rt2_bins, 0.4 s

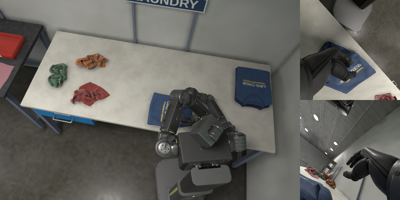R 549 -32 922, 27 93 -25, 7 24 97, 19, tips 12 23 104, 18 55 105, 3 55 105, -10 55 102, -23 57 92. L 332 30 922, 26 93 -26, 7 25 97, 19, tips 12 -23 105, 18 -55 105, 4 -55 105, -10 -55 102, -23 -57 92. Base. Camera -256 345 2467, 45 -6 -89, -9 -100 2

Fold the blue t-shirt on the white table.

0 125 119 128 124 129 128 152 128 124 128 128 132 128 128 132 128 128 133 128 128 132 128 126 119 128 125 128 128 153 128 132 128 128 124 128 128 123 128 128 123 128 128 123 128 128 128 128
